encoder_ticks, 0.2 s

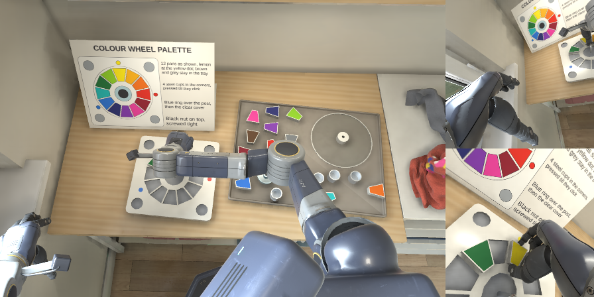R joints -2 62 -80 67 23 -90 93, 554 28 792, 0 -1 -100, 91 -42 0, 25, tips 15 19 124, 15 74 125, 6 45 63, -10 42 56, -22 42 50. L joints -91 -67 145 128 84 -113 20, 316 354 1052, 0 0 -100, -100 0 0, 96, tips 15 12 123, 21 -106 124, 4 -106 125, -13 -107 122, -28 -104 102. Torso joints 526. Base. Camera 70 39 1847, 39 -13 -91, -33 -95 0
2027,2752,1137,2815,2312,1026,3108,25,15,19,124,15,74,125,6,45,63,-10,42,56,-22,42,50,1016,1290,3694,3500,2998,760,2273,96,15,12,123,21,-106,124,4,-106,125,-13,-107,122,-28,-104,102,526,0,0,2048

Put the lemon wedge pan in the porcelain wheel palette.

2027,2751,1137,2811,2311,1030,3107,27,15,17,124,15,75,125,7,44,63,-11,43,56,-21,42,50,1016,1290,3693,3500,2997,760,2273,96,15,12,123,21,-106,124,4,-106,125,-13,-107,122,-28,-104,102,526,0,0,2048
